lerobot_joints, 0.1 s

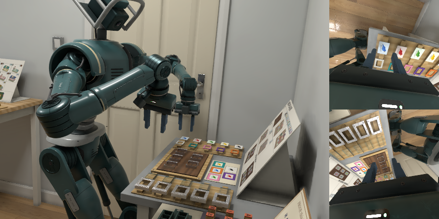R joints 51 62 -36 123 -77 102 -30, 343 -225 1002, -11 35 -93, -99 3 12, 43. L joints 85 70 -102 130 -103 79 -29, 335 267 868, 1 1 -100, 100 -1 1, 43. Torso joints 380. Base. Camera 648 -1158 1282, -28 93 -22, 95 30 6
{"right_j1.pos": 51.3, "right_j2.pos": 62.3, "right_j3.pos": -35.6, "right_j4.pos": 123.2, "right_j5.pos": -76.8, "right_j6.pos": 101.9, "right_j7.pos": -29.9, "right_grip.pos": 39, "left_j1.pos": 84.7, "left_j2.pos": 69.8, "left_j3.pos": -101.6, "left_j4.pos": 129.5, "left_j5.pos": -102.8, "left_j6.pos": 78.6, "left_j7.pos": -29.2, "left_grip.pos": 39, "t1.pos": 380.4, "forward.pos": 0.0, "left.pos": 0.0, "turn_left.pos": 0.0}

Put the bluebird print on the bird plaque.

{"right_j1.pos": 48.0, "right_j2.pos": 64.4, "right_j3.pos": -39.6, "right_j4.pos": 124.3, "right_j5.pos": -87.9, "right_j6.pos": 102.1, "right_j7.pos": -34.0, "right_grip.pos": 39, "left_j1.pos": 84.7, "left_j2.pos": 69.8, "left_j3.pos": -101.6, "left_j4.pos": 129.5, "left_j5.pos": -102.8, "left_j6.pos": 78.6, "left_j7.pos": -29.1, "left_grip.pos": 39, "t1.pos": 380.4, "forward.pos": 0.0, "left.pos": 0.0, "turn_left.pos": 0.0}
